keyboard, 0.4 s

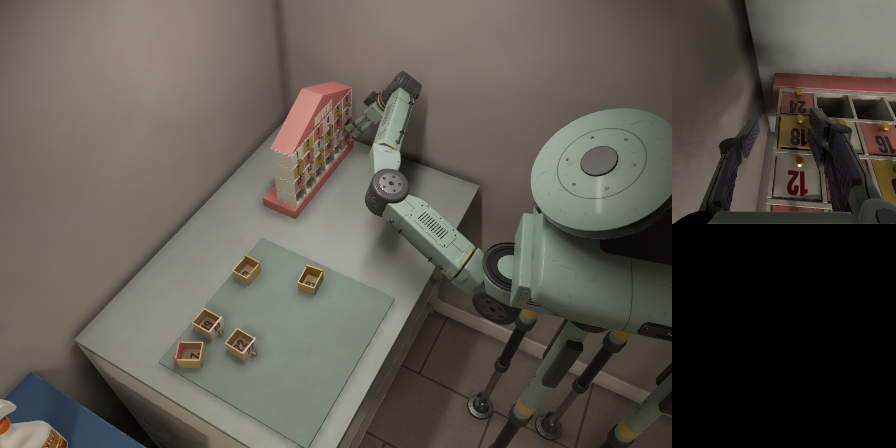R 58 1123 1365, -51 79 34, -48 6 -87, 58. Base. Camera 1255, -1 76 65, 100 1 0

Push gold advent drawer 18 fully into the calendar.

> a4 w2
